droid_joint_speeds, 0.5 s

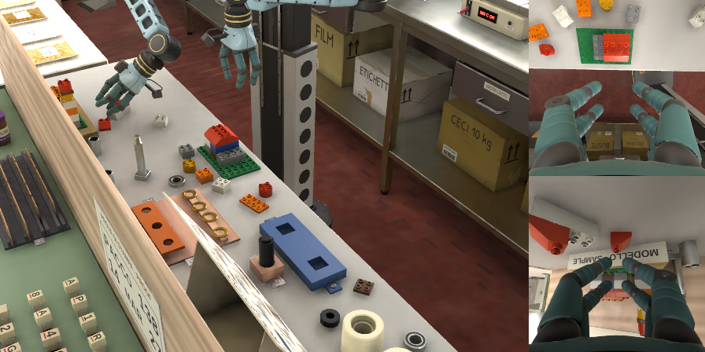R joints 90 -12 -124 70 -123 84 -143, 560 7 67, 64 -41 -64, 54 84 0, 12, tips 19 -14 131, 19 15 131, -19 14 131, -19 -15 131. L joints 95 84 -87 123 -86 96 -66, 380 340 195, 0 0 -100, -25 -97 0, 40, tips 19 28 131, 19 -28 131, -19 -28 131, -19 28 131. Torso joints 759. Base. Camera 1332 1410 899, -57 -59 -57, -71 70 -2

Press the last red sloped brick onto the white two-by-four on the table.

[-0.08, 0.02, -0.02, -0.13, -0.06, -0.08, -0.07, 0.89, 0.000, 0.000, 0.000, 0.000, 0.000, 0.000, 0.000, 0.000, 0.000, 0.000, 0.000, 0.000, 0.02, -0.01, 0.01, -0.01, 0.02, 0.02, 0.00, 0.65, 0.000, 0.000, 0.000, 0.000, 0.000, 0.000, 0.000, 0.000, 0.000, 0.000, 0.000, 0.000, -0.009, 0.000, 0.000, 0.000]
